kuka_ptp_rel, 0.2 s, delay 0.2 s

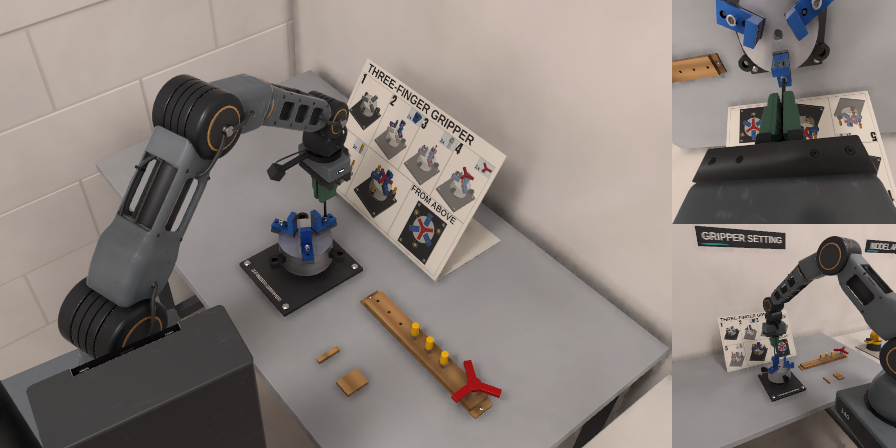R joints 64 39 89 0 52 -164, 284 -462 183, 0 0 -100, 99 16 0, 4. Torso joints 565. Base. Camera -637 24 1162, 61 -34 -72, -49 -87 -1

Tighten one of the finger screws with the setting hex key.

PTP_REL {A1 0.00, A2 0.06, A3 -0.03, A4 0.00, A5 -0.03, A6 6.41}
GRIP(0.0)
